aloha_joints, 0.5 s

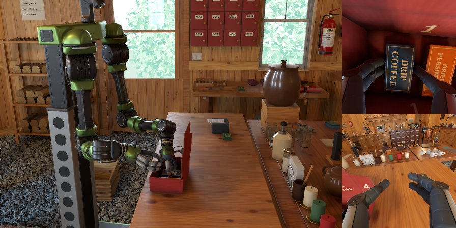R joints 55 -6 120 80 -103 34, 477 -416 1050, 95 2 -31, 2 -100 -1, 40, tips 0 -29 145, 12 28 147, -12 28 146. L joints -36 7 95 27 -71 121, 465 -98 842, 17 1 -99, 1 -100 -1, 62, tips 0 39 145, 12 -39 147, -12 -39 146. Torso joints 654. Base. Camera 772 -1631 1650, -19 93 -30, 98 19 -1
[-0.626, 0.120, 1.660, 0.476, -1.246, 2.118, 0.49, 0.000, 0.039, 0.145, 0.012, -0.039, 0.147, -0.012, -0.039, 0.146, 0.968, -0.109, 2.090, 1.403, -1.790, 0.589, 0.32, 0.000, -0.029, 0.145, 0.012, 0.028, 0.147, -0.012, 0.028, 0.146, 0.654, 0.000, 0.000, 0.000]

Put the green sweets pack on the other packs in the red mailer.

[-0.618, 0.140, 1.917, 0.445, -1.487, 2.253, 0.56, 0.000, 0.045, 0.145, 0.012, -0.044, 0.147, -0.012, -0.044, 0.147, 0.969, -0.109, 2.090, 1.404, -1.790, 0.589, 0.32, 0.000, -0.029, 0.145, 0.012, 0.028, 0.147, -0.012, 0.028, 0.146, 0.654, 0.000, 0.000, 0.000]
